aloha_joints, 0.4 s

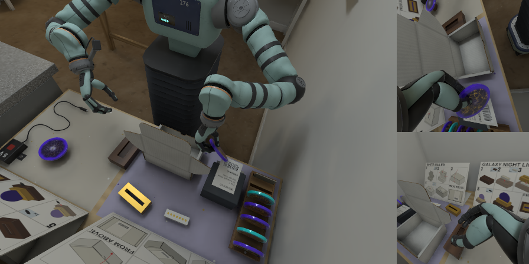R joints 50 44 -32 115 81 -79 101, 490 -43 207, -16 70 -70, 98 5 -17, 28, tips 12 19 104, 18 59 106, 3 60 105. L joints 51 60 -31 110 107 -127 34, 473 303 162, -12 58 -80, -57 62 53, 3, tips 13 -31 104, 15 -47 105, 4 -46 105. Torso joints 249. Base. Camera 792 312 704, -54 -11 -84, -36 93 10
[0.883, 1.041, -0.546, 1.921, 1.860, -2.219, 0.592, 0.04, 0.013, -0.031, 0.104, 0.015, -0.047, 0.105, 0.004, -0.046, 0.105, 0.871, 0.766, -0.567, 2.014, 1.419, -1.387, 1.763, 0.34, 0.012, 0.019, 0.104, 0.018, 0.059, 0.106, 0.003, 0.060, 0.105, 0.249, 0.000, 0.000, 0.000]

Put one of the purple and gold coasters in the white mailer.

[1.151, 0.758, -0.865, 1.774, 1.953, -2.411, 0.651, 0.00, 0.013, -0.050, 0.096, 0.016, -0.033, 0.099, 0.003, -0.040, 0.102, 0.873, 0.768, -0.565, 2.018, 1.422, -1.389, 1.766, 0.34, 0.012, 0.019, 0.104, 0.018, 0.059, 0.106, 0.003, 0.060, 0.105, 0.248, 0.000, 0.000, 0.000]
